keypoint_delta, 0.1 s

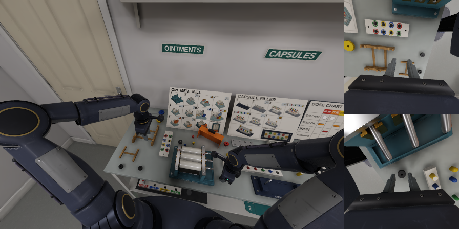R 269 668 224, 0 100 0, 50 0 87, 34. L -138 532 390, 0 100 0, -18 0 -98, 31. Base. Camera 707, 0 69 72, 100 0 0

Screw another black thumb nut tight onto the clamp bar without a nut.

R501502500 L500500500500500500501500500 B500500500
